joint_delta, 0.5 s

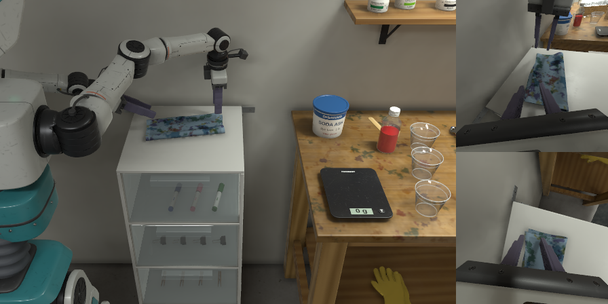R joints 98 11 107 43 79 78 30, 591 -538 275, 17 2 -99, -98 -12 -17, 44. L joints 85 -13 -103 60 -108 24 -156, 548 -307 276, 37 -73 -58, -89 -46 1, 40. Torso joints 361. Camera -826 -576 1095, 81 0 -58, 0 -100 0

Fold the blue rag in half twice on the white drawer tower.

R515484472510489524694500 L556563521602493536544500
